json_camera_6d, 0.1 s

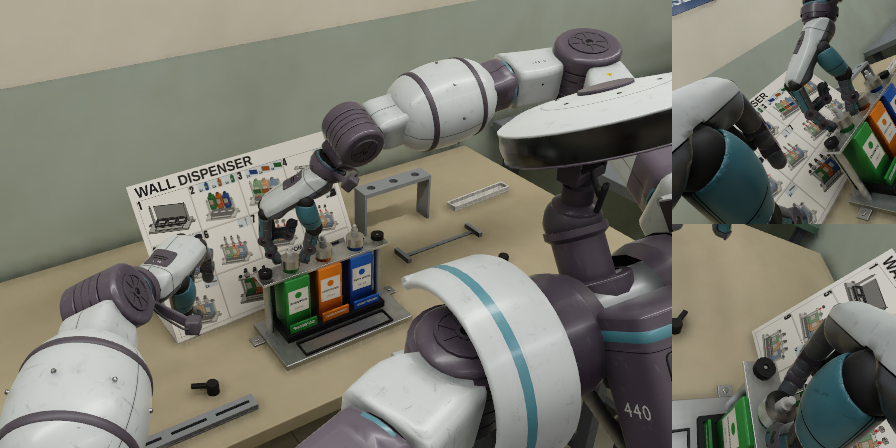R -82 54 1272, 3 86 51, -100 0 7, 13, tips 20 34 153, 23 82 155, 9 54 89. L -209 107 1100, 11 49 87, -17 87 -46, 27, tips 22 -25 153, 22 -91 155, 8 -54 92. Base. Camera 1671, -2 -85 -52
{"right": {"position": [-0.082, 0.054, 1.272], "rotation": [-0.055, 0.516, -0.855, -0.998, 0.001, 0.066], "gripper": 0.013, "thumb": [0.020, 0.034, 0.153], "index": [0.023, 0.082, 0.155], "middle": [0.009, 0.054, 0.089]}, "left": {"position": [-0.209, 0.107, 1.100], "rotation": [0.978, 0.097, -0.182, -0.173, 0.869, -0.464], "gripper": 0.027, "thumb": [0.022, -0.025, 0.153], "index": [0.022, -0.091, 0.155], "middle": [0.008, -0.054, 0.092]}, "base": [0.000, 0.000, 0.000]}

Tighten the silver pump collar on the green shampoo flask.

{"right": {"position": [-0.080, 0.053, 1.272], "rotation": [-0.378, 0.492, -0.784, -0.925, -0.174, 0.337], "gripper": 0.000, "thumb": [0.023, 0.045, 0.150], "index": [0.025, 0.070, 0.152], "middle": [0.009, 0.054, 0.085]}, "left": {"position": [-0.208, 0.106, 1.101], "rotation": [0.978, 0.098, -0.182, -0.173, 0.869, -0.464], "gripper": 0.026, "thumb": [0.022, -0.025, 0.153], "index": [0.022, -0.090, 0.155], "middle": [0.008, -0.054, 0.092]}, "base": [0.000, 0.000, 0.000]}
